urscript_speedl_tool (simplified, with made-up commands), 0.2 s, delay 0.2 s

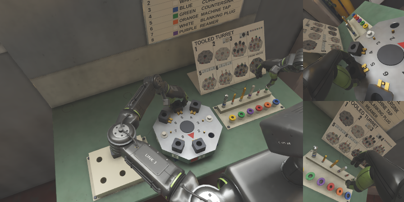R 443 729 669, 0 100 0, -35 0 94, 48, tips 15 15 124, 24 78 125, 6 78 125, -10 40 66, -22 39 59. L 49 831 630, 0 100 0, -94 0 -34, 42, tips 14 -18 124, 24 -75 125, 6 -75 125, -10 -43 56, -22 -42 51. Base. Camera 929, -7 78 63, 100 10 0

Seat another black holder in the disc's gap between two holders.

right: speedl(in_tool([0.000, 0.000, 0.000, 0.00, 0.00, 0.00]), a=5)
right: rq_move(127)
right: set_thumb([0.000, 0.000, 0.000])
right: set_index([0.000, 0.000, 0.000])
right: set_middle([0.000, 0.000, 0.000])
right: set_ring([0.000, 0.000, 0.000])
right: set_little([0.000, 0.000, 0.000])
left: speedl(in_tool([-0.001, 0.000, -0.015, 0.00, 0.00, 0.00]), a=5)
left: rq_move(87)
left: set_thumb([0.004, 0.037, 0.000])
left: set_index([0.000, -0.034, 0.000])
left: set_middle([0.000, -0.035, 0.000])
left: set_ring([0.000, 0.014, 0.018])
left: set_little([-0.002, 0.005, 0.018])
set_base([0.000, 0.000, 0.00])
